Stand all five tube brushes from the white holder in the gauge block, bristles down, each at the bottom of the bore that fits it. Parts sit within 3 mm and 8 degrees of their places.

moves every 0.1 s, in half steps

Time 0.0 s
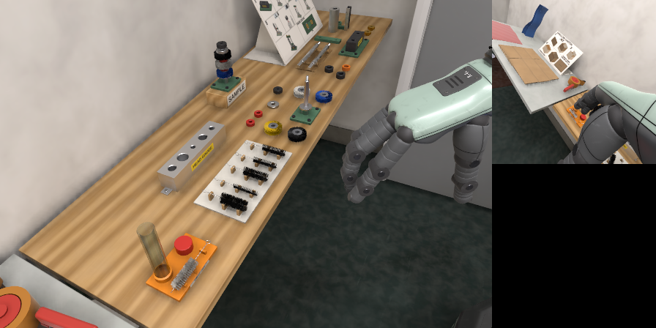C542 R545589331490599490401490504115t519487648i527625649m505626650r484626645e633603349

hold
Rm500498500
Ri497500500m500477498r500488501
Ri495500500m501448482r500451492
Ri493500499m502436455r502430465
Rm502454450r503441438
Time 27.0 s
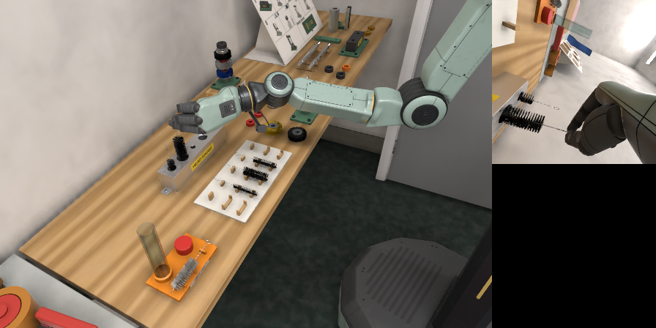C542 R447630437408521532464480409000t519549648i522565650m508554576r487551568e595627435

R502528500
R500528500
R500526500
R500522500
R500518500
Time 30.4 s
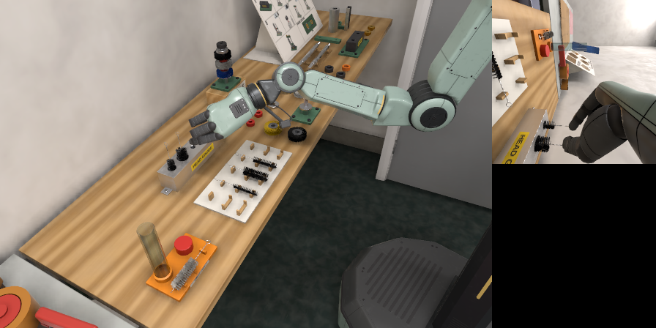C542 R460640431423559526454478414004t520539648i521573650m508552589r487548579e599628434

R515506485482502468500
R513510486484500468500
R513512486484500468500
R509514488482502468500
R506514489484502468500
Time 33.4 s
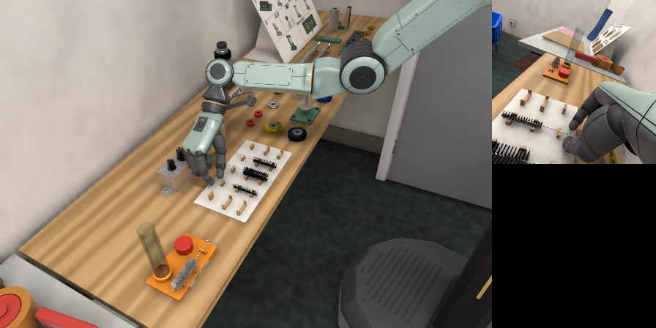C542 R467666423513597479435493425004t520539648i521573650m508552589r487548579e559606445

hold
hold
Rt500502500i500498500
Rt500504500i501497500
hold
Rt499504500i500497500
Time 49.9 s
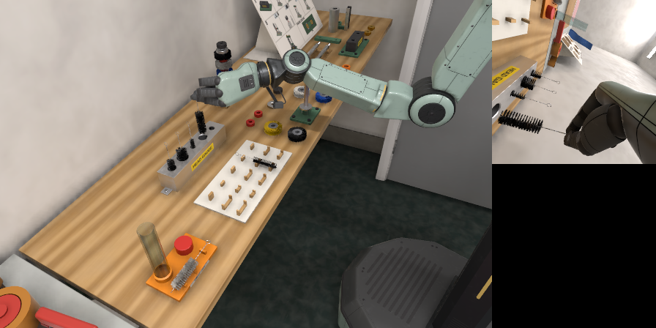C542 R459625458410522536459480411000t520546649i523561650m508554576r487552567e603629439

R499506496498500502500
R499508496
R501508496498502502500
R500510498
R500514500t503514495i501496498
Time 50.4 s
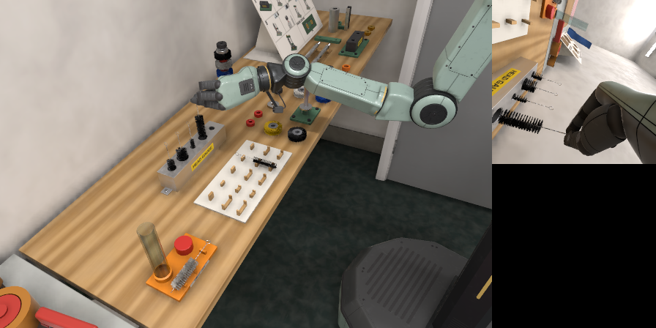C542 R459627457410522537459478411000t520546649i523561650m508554576r487552567e603629438

R500516500
R500520500
R500524500
R500528500
R500528500
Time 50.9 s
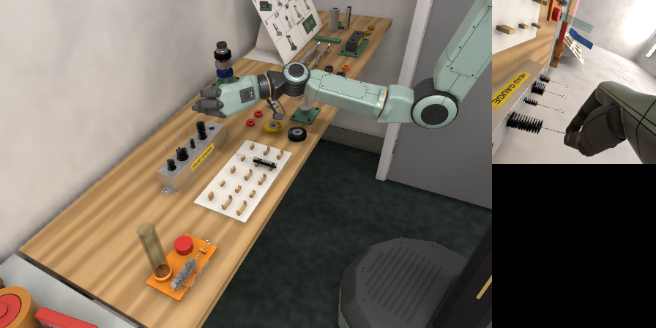C542 R459633457410522537459478411000t520546649i523561650m508554576r487552567e604629438

R500526500
R502522500
R502516500
R500512500
R500508500
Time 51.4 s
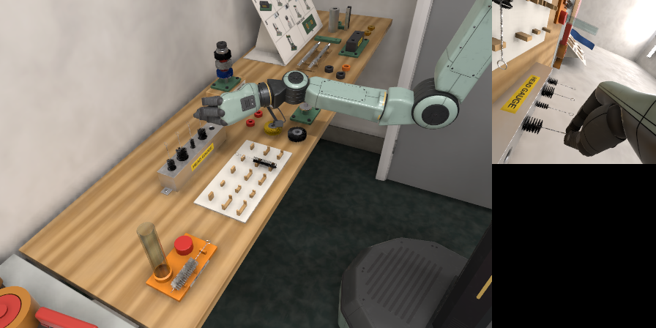C542 R459638457410522537459478411000t520546649i523561650m508554576r487552567e604629438

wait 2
Rt502507498i500498499
Rt501500500i500501500
Rt500499500
hold
Rt501500500i500503501
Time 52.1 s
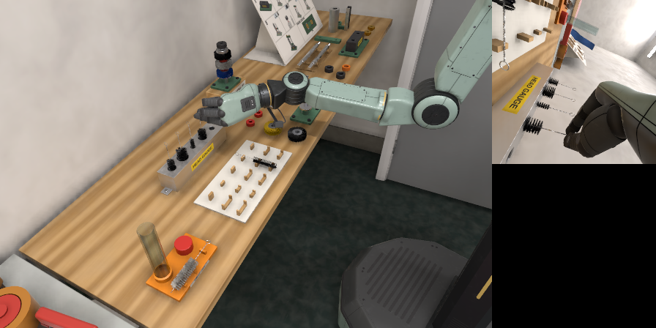C542 R459639457410522537459478411000t519543649i523560650m508554576r487552567e604629438

hold
Rt501497499i499508502m500500501r500500501
R502500500t501493499i498515501m500499506r500498506
R505500497498498498500t500491499i497514500m500500507r500497508
R513498495495498493500t500495500i499507499m500500507r500497508
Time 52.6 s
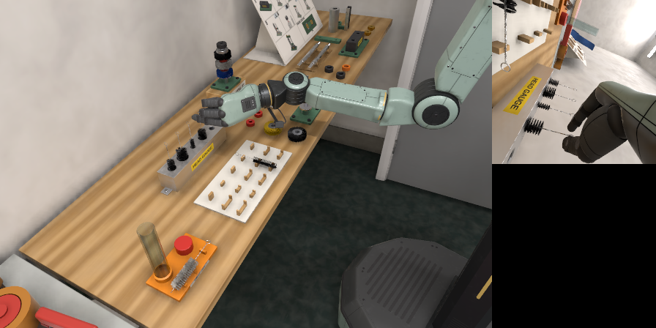C542 R459639456410523536459478411007t520537648i522573651m508554581r487550572e605629438

R522494492491500486500t499500500i499501499m500500504r500499506
R531494488486500479500t500503500m500500503r500500504
R533494487485498474500t500503500m500500503r500500503
R533496489484498470500t500502500
R533498489480498467500m500500502
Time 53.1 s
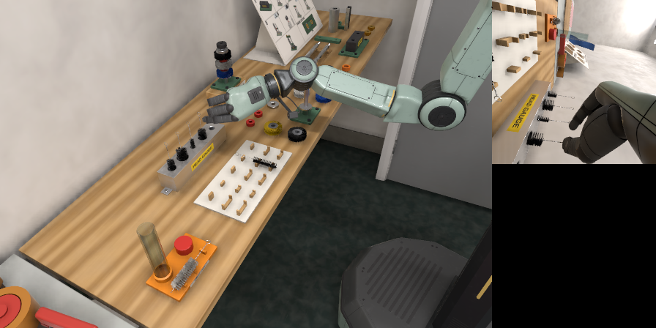C542 R468639453416545531456476414006t520538648i521574650m508554587r487548579e608630437

R529502490480498467500m500499502
R524504491480498467500
R521506490480498467500
R516510491480498467500m500500501
R513514495480498467500
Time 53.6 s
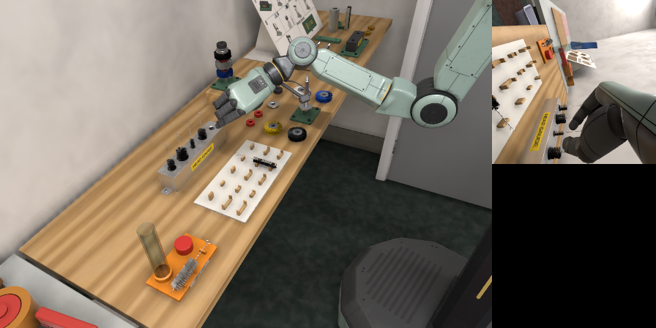C542 R475642450434573518449474418006t519539649i521574650m508553589r487548580e603629439

R511514496480496467500
R509518498481496465500
R506518499480498467500
R506520501482498468500
R506520501482498468500
